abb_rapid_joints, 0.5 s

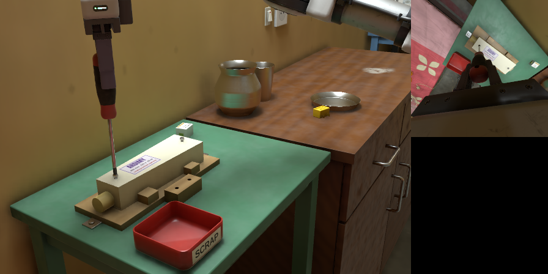R joints 3 105 -77 68 -80 107 -162, 742 325 1009, 0 0 -100, 77 -64 1, 31. Torso joints 535. Base. Camera 243 770 1179, 54 -75 -39, -82 -57 -3
MoveAbsJ [2.5,105.5,-77.3,68.1,-80.1,107.3,-161.5], vmax, fine, tool0;
g_MoveTo 30.9;
Set_torso [535.0];
Set_base [0.0,0.0,0.0];

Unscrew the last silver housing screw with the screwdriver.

MoveAbsJ [2.2,106.3,-77.4,67.4,-79.5,107.7,-155.6], vmax, fine, tool0;
g_MoveTo 21.4;
